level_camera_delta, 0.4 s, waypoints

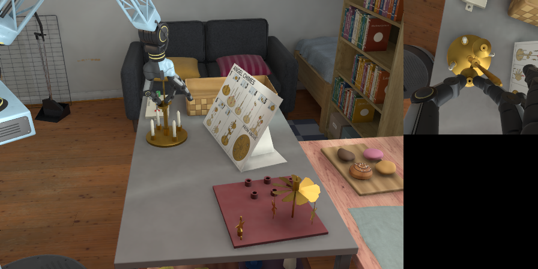R -167 609 1422, 3 99 17, 96 -8 28, 10, tips 0 -20 175, 30 103 173, 0 14 178, -30 103 172. Camera 798, -1 48 88, 100 2 0

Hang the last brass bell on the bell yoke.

R498510496500500500490t500504498i500501499m500494498r500500500
